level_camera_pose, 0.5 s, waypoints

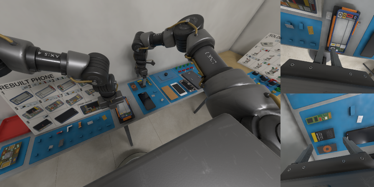R 6 490 554, 0 100 0, 42 0 -91, 99. L -143 467 273, 0 100 0, 92 0 40, 22. Base. Camera 564, 0 77 64, 100 0 0
R501623388500600500542500409099 L464617318500600500592500540022 B500500500

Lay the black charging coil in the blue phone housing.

R486634385500600500542500409099 L433615302500600500595500532022
